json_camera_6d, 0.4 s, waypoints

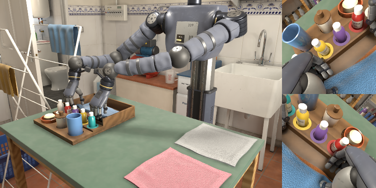R -325 61 1264, 30 82 48, -52 56 -64, 28, tips 15 26 124, 21 69 125, 4 68 125, -12 68 122, -28 71 109. L -193 97 1161, 15 79 60, 70 -51 50, 28, tips 15 -25 124, 21 -69 126, 4 -68 125, -12 -68 122, -27 -70 109. Base. Camera 507, -1 -95 -32
{"right": {"position": [-0.325, 0.061, 1.264], "rotation": [0.801, 0.051, -0.597, -0.517, 0.564, -0.645], "gripper": 0.028, "thumb": [0.015, 0.026, 0.124], "index": [0.021, 0.069, 0.125], "middle": [0.004, 0.068, 0.125], "ring": [-0.012, 0.068, 0.122], "little": [-0.028, 0.071, 0.109]}, "left": {"position": [-0.193, 0.097, 1.161], "rotation": [-0.697, -0.345, 0.629, 0.702, -0.510, 0.498], "gripper": 0.028, "thumb": [0.015, -0.025, 0.124], "index": [0.021, -0.069, 0.126], "middle": [0.004, -0.068, 0.125], "ring": [-0.012, -0.068, 0.122], "little": [-0.027, -0.070, 0.109]}, "base": [0.000, 0.000, 0.000]}

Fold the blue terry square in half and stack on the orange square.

{"right": {"position": [-0.325, 0.043, 1.259], "rotation": [0.806, 0.054, -0.590, -0.530, 0.510, -0.677], "gripper": 0.029, "thumb": [0.015, 0.025, 0.125], "index": [0.020, 0.069, 0.125], "middle": [0.004, 0.069, 0.125], "ring": [-0.012, 0.068, 0.122], "little": [-0.028, 0.071, 0.109]}, "left": {"position": [-0.193, 0.078, 1.154], "rotation": [-0.692, -0.346, 0.634, 0.713, -0.463, 0.526], "gripper": 0.028, "thumb": [0.015, -0.025, 0.124], "index": [0.021, -0.069, 0.125], "middle": [0.004, -0.068, 0.125], "ring": [-0.013, -0.068, 0.122], "little": [-0.027, -0.071, 0.109]}, "base": [0.000, 0.000, 0.000]}
